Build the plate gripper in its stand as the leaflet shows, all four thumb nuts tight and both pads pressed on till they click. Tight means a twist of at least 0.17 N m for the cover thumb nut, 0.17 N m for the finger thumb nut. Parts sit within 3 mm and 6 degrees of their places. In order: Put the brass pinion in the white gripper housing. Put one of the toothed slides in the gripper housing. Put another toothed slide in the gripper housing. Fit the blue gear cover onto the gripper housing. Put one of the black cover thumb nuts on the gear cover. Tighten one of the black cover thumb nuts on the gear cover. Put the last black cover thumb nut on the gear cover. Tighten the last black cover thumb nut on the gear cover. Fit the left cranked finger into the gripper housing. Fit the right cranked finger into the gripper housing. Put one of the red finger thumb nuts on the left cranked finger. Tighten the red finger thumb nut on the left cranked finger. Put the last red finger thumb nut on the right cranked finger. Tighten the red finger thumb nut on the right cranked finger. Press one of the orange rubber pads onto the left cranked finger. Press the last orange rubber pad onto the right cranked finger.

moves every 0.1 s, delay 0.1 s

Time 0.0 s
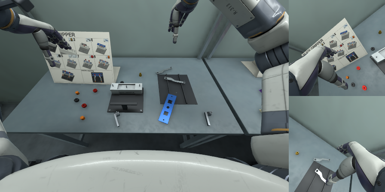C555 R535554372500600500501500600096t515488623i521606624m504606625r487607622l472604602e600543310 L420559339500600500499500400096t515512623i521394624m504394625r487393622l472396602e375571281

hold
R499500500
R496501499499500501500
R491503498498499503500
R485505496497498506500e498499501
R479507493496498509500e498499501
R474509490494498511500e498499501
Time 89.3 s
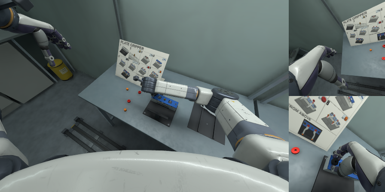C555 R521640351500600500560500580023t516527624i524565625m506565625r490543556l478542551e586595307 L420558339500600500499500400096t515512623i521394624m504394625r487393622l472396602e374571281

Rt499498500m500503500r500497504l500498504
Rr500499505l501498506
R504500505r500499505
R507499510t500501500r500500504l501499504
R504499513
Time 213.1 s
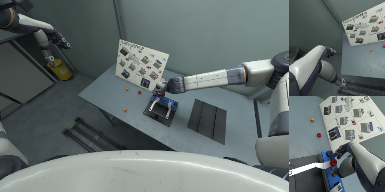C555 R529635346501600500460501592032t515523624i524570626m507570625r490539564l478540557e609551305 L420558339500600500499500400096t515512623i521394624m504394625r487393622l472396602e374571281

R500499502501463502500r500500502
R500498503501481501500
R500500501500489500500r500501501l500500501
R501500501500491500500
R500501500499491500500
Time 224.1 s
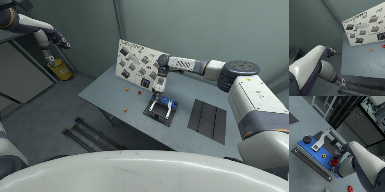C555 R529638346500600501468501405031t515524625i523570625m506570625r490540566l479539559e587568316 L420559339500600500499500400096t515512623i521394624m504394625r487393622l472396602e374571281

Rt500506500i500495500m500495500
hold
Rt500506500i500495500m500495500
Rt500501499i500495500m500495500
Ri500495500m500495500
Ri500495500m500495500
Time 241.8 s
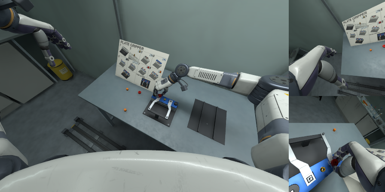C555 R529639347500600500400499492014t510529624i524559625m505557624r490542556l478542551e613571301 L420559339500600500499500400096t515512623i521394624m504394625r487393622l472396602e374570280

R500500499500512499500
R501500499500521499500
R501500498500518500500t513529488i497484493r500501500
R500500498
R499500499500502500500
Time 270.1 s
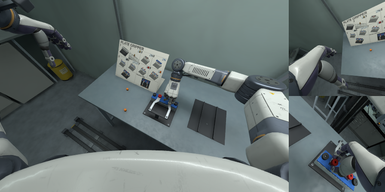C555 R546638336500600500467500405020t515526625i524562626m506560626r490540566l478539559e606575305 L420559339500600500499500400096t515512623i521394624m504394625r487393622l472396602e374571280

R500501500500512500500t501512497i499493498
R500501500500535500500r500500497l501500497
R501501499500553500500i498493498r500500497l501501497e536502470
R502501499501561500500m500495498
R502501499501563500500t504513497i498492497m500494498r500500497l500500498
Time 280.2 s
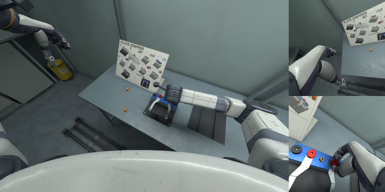C555 R547638336500600501563500577018t516528624i524561625m506560625r490543556l478542550e611594292 L420559339500600500499500400096t515512623i521394624m504394625r487393622l472396602e374571280

R501499500t500505499i499497499m500498499
R501498500t500499500i500501500m500501500e501495502
R500494500500483500500t500497500i500503500m500503500
R499489501500459500500t500496500i500505500m500505500
R499490500500443500500t500495500i500508500m500508500r500498502l500499501
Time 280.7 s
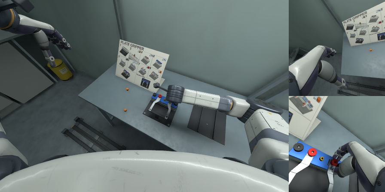C555 R548637336500600500551500586022t516526624i524563625m506562625r490543556l478542550e613592291 L420559339500600500499500400096t515512623i521394624m504394625r487393622l472396602e374571280

R500494499500437500500t499498500r500499504l501498505e544464465
R500498499500440500500t499500500i500503500r501497505l500498504e536466468
R499499501501446501500r500499506l501499506
R499499501500451501500e516474485
R499499501500455501500r500501503l501500504
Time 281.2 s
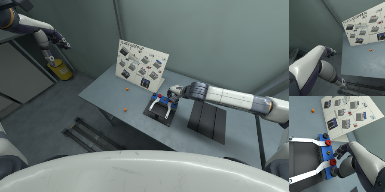C555 R547635336501600500456501590031t515523624i524570625m506569625r490540563l478539556e630576278 L420559339500600500499500400096t515512623i521394624m504394625r487393622l472396602e374570280

R500499501500459501500r500500502l500500502
R500500501500462502500r500500502
R500499501500461501500
R499499501500461501500
R499499501500461501500
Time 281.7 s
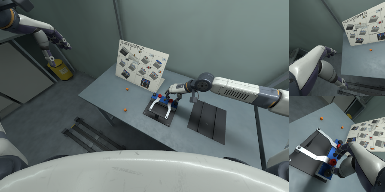C555 R547635336501600500406501533031t515524624i524570625m506569625r490540566l478539559e631569279 L420559339500600500499500400096t515512623i521394624m504394625r487393622l472396602e374570280

R499500500500456500500
R499500500500448500500
R499500500500441500500
R499500500500438500500
R499501500500437499500e460502540
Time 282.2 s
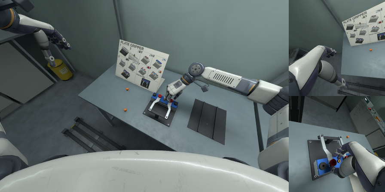C555 R547635336499600501416500446031t515524624i524570625m506569625r490540566l478539559e619574294 L420559339500600500499500400096t515512623i521394624m504394625r487393622l472396602e374570280

R500503500500437499500
R500506500500450499500
R500509500500474499500
R501509500500492498500
hold
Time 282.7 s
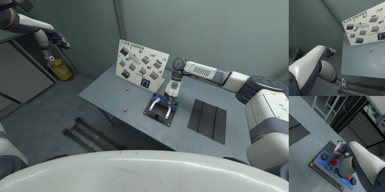C555 R547637336499600501468500405031t515524624i524570625m506569625r490540566l478539559e607575304 L420559339500600500499500400096t515512623i521394624m504394625r487393622l472396602e375570280

R501502499
R500501500500500500500
hold
hold
Rt500505500i500495500m500496500
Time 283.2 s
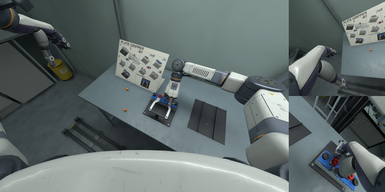C555 R547638336500600500468500405031t515524624i524570625m506569625r490540566l478539559e606575305 L420559339500600500499500400096t515512623i521394624m504394625r487393622l472396602e374570280

hold
Ri500495500m500496500
Rt500504500i499495500m500496500
Rt500504500i500495500m500496500
Rt500499500i500499500m500495500
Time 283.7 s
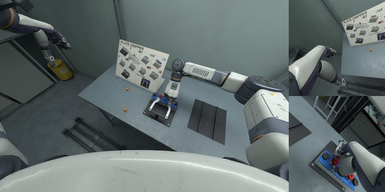C555 R547638336500600500468500405021t515528624i524564626m506564625r490540566l478539559e606575305 L420559339500600500499500400096t515512623i521394624m504394625r487393622l472396602e374570280

Rt500503499i499498499m500499499
R500500500t501509497i499496498m500498498r500500498l501500499
Rt501512497i499495498m500498498r500500497l501500497
Rm500497499
R500499500500504500500t501509498m500496499r500500497
R500499500500522500500r500500497l500500498e514499490
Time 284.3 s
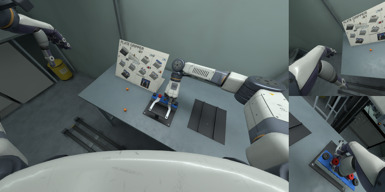C555 R547638336500600500468500405018t515530624i524563625m506564625r490540563l479540557e606575305 L420559339500600500499500400096t515512623i521394624m504394625r487393622l472396602e374570280

R500500500500542500500t501509498i499494499l500500498
R502500500500554500500t501510497m500495498r500500497l500501498e536498470
R502500500500557501500t502512497i499493498m500494498l501501498
R502500500500557501500t502513497r500501497l500501498
R501500500500556501500l500501498
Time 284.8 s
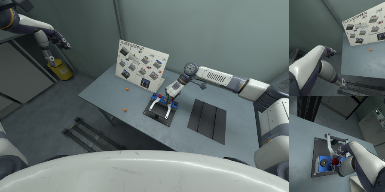C555 R547639336501600500411501455018t514530624i524562625m506564625r490540559l479541553e618575294 L420559339500600500499500400096t515512623i521394624m504394625r487393622l472396602e374571280

R501499501501552501500t503513496m500493497r500501498e527489468
R501500501501548500500
R501500500501544500500
R500500500500541501500t504512497i498493498r500501499l500501499
R500500500500539501500e507503486
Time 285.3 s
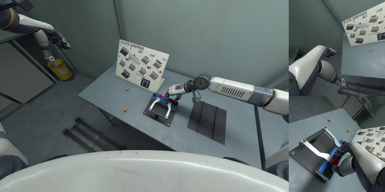C555 R547639336501600500407501537017t514531624i524563625m507564625r490541557l478541552e631571280 L420559339500600500499500400096t515512623i521394624m504394625r487393622l472396602e374571280

R500500500500539500500
R501500499501540500500
R501500500501541500500
R501500500500546500500
R501500500500551500500
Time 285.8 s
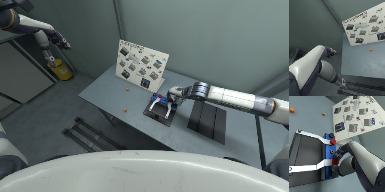C555 R547639336500600500459500591018t516531624i524563625m507563625r490542556l478542551e631578276 L420559339500600500499500400096t515512623i521394624m504394625r487393622l472396602e374571280

R500500500500556500500e474529525
R501500501500557500500
R501500501500557499500
R501500500500556499500e455530531
R500500499500542499500t501513496m499495498r499501500
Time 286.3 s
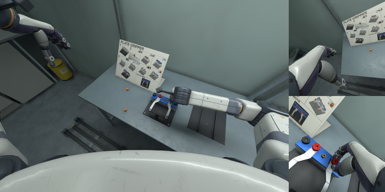C555 R547639336499600500544500590017t516530624i524563625m506562624r490542556l478542551e619590286 L420559339500600500499500400096t515512623i521394624m504394625r487393622l472396602e374570280

R501500500500521499500
R501500500
hold
hold
R501499500t501509498i499495499m500498499
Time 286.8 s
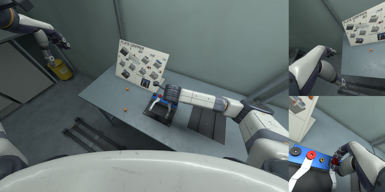C555 R547638336500600501567499574017t516530624i524563625m506562624r490543556l478542551e610595292 L420559339500600500499500400096t515512623i521394624m504394625r487393622l472396602e374570280

R501496500499495500500t500502500i500499500m500499500
R500492501499475500500t500498500i500501500m500502500
R499489501500452500500t500497500i500503500m500504500
R499491500500439500500t500495500i500506500m500506500r500500501l500499501e547462470
R500496499500437500500t499496500i500506500r500499502l501498503e544462466
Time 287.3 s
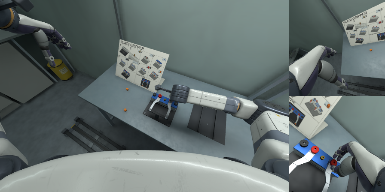C555 R547636337500600500531500595023t516527624i524565626m506565624r490543556l478542551e617590288 L420559339500600500499500400096t515512623i521394624m504394625r487393622l472396602e374570280

R500499499500441500500m500504501r500498506l501498505e534467469
R499500499500445501500m501502501r500499504l500499503e525469476
R499499500500451501500l501498503
R500499501500455502500r500500502l501498503
R500499500500458502500
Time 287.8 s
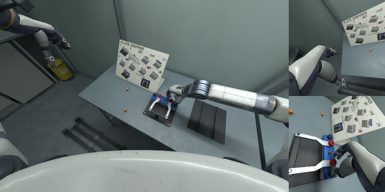C555 R547635336502600500441501581031t515524624i524570626m506570626r490541561l479539556e632574277 L420559339500600500499500400096t515512623i521394624m504394625r487393622l472396602e374571280

R500499501500460501500r500500502
R499499501500460501500r500500502l500500501
R499500501500460501500r500500502
R499500501500459501500r500500502l500501501e489502518
R499500500500455500500
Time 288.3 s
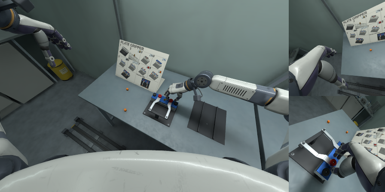C555 R547635337501600500403501523031t515523625i524570626m507570626r490541565l479538559e631570280 L420559339500600500499500400096t515512623i521394624m504394625r487393622l472396602e374571280

R499499500500449500500r500499501e477504531
R499500500500443500500
R499500500500439500500e463503540
R499501500499437500500
R500503500499437499500
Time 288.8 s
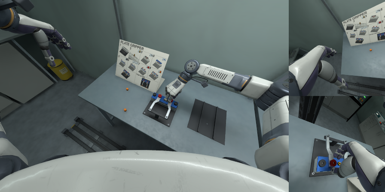C555 R546635336499600501425500434031t515523625i524570626m507570626r490540566l479539559e618573295 L420559339500600500499500400096t515512623i521394624m504394625r487393622l472396602e374571280

R500507500500454499500e468501525
R500510500500478499500e483501512
R501509500e494501504
hold
hold
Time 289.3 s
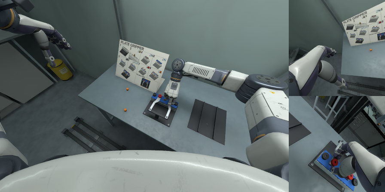C555 R546639336500600500468500405031t515523625i524570626m507570626r490540566l479539559e605573306 L420559339500600500499500400096t515512623i521394624m504394625r487393622l472396602e374570280

hold
hold
R500500500
Rt500506500i500494500m500494500
hold
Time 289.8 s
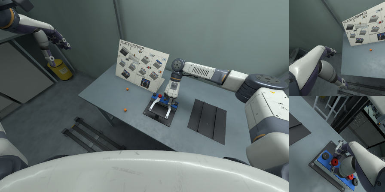C555 R547638336500600500468500405031t515524625i524570626m507570626r490540566l479539559e606573305 L420559339500600500499500400096t515512623i521394624m504394625r487393622l472396602e374570280

Ri500494500m500494500
Rt500500499i500494500m500494500
Rt500499500i500494500m500494500
Rt500501500i500498500m500499500
Rt501508499i499498499m500498499r500500499
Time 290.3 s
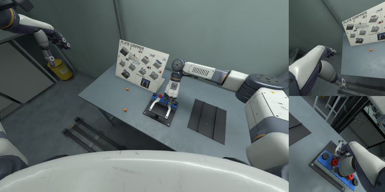C555 R547638336500600500468500405020t515526625i524561626m507561626r490540566l479539559e606573305 L420559339500600500499500400096t515512623i521394624m504394625r487393622l472396602e374570280

Rt501515496i499496498m499496497r500500497l500500498
R500500500500507500500t501517495i499494497m499494496l501500497
R501500500500527500500r500500497
R502500500501546500500i499492498m500492497r500500497l501501497
R503500499501556500500e538498468
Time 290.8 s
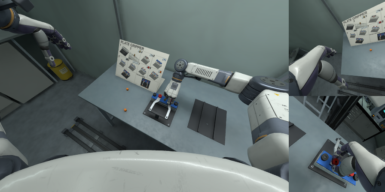C555 R547639336500600500447500415017t514530624i524562625m506562625r490540563l479539556e609574303 L420559339500600500499500400096t515512623i521394624m504394625r487393622l472396602e374570280

R503500499500558500500t503514496i498492498r500500497l500500498
R502500500500559501500r500501497l500500498
R501501500500557501500
R501500500501552501500r500501498l500501498e526490468
R502501500501547500500
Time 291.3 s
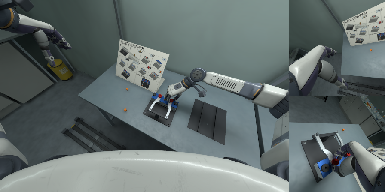C555 R547639336501600500400501497017t514530624i524561626m506562625r490541559l479540553e626573286 L420559339500600500499500400096t515512623i521394624m504394625r487393622l472396602e374570280

R502501500501542500500r500501498
R502501499500539501500
R502501499500538501500r500501499l500501499
R501501499500538500500
R501501499500540499500r500501499
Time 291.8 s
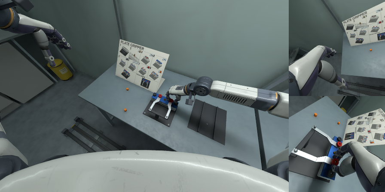C555 R547639336500600500422500563017t515530624i524562626m506562625r490542557l478541551e632570277 L420559339500600500499500400096t515512623i521394624m504394625r487393622l472396602e374570280

R501501499501542500500
R502501499501546500500
R502501499500552500500
R501501500500557500500
R501501500500558499500
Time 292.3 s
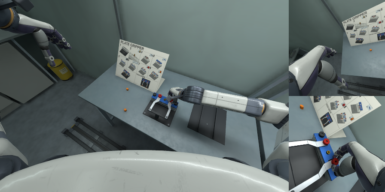C555 R547639336499600500491500600017t515530624i524562626m506562625r490542556l478542551e629579279 L420559339500600500499500400096t515512623i521394624m504394625r487393622l472396602e374570280

R501501499500559499500e456532534
R501501500500558499500
R501500499500544499500
R501500499499523499500
hold
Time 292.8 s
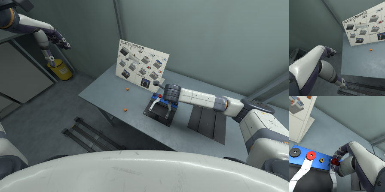C555 R548639336499600501572500570017t516530624i524562626m506561625r490542556l478542551e610595292 L420559339500600500499500400096t515512623i521394624m504394625r487393622l472396602e375570280

Rt500512497m500494498r499501500
R501500499500499499500t500514496
Rm499493497
Rt500515496
Rt500510497i499494498m500495498
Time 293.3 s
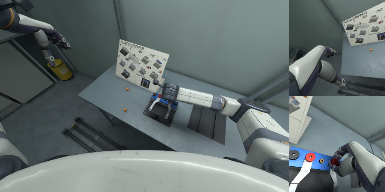C555 R548639336500600500573500568017t516529624i524562626m506561625r490543556l478542551e608596293 L420559339500600500499500400096t515512623i521394624m504394625r487393622l472396602e374570280

R501499499t500503500i500498500m501499500
R501496500500495500500t500499500i500501500m501502500
R500492500500475500500t500497500i500504500m500504500
R499489501500455500500t500495500i500507500m500507500e537470483
R499491500500443500500t499494500i499508500m500508500r500500503l500500503e545464474
R499496499500441500500t499497500i499505500r500498506l500499503e544467467
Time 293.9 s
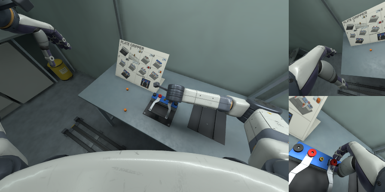C555 R547636336501600500550500587025t516526624i524566626m507565625r490543556l478542551e615590290 L420559339500600500499500400096t515512623i521394624m504394625r487393622l472396602e374570280

R500499499500441500500t499500500m500502500r500499504l501498506e539469465
R499499500500442501500i500499500r500498505l501499503
R499499501500447501500r500499504e521469481
R499499500500452501500r500498503l500500502
R500499501500457501500r500500502
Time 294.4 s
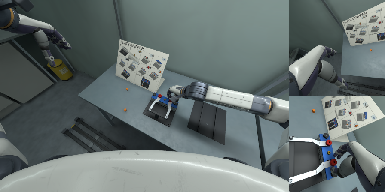C555 R547636336502600499455501589032t515523625i523570626m507570626r490541563l478540556e631575278 L420559339500600500499500400096t515512623i521394624m504394625r487393622l472396602e374570280

R500499501500460502500r500500502
R500499501500461502500l501500501
R500499501500460501500
R499500501500459500500
R499499501500457501500l500499501
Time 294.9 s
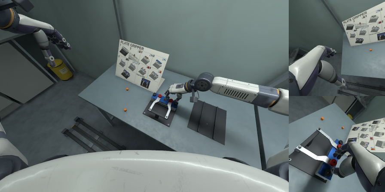C555 R547635336501600500408501538031t515524625i523570626m507570626r490540566l479540559e631569279 L420559339500600500499500400096t515512623i521394624m504394625r487393622l472396602e374570280

R499500500500453501500
R499500500500447500500
R499500500500443500500
R499500500500442500500
R500502500500442499500e462501536
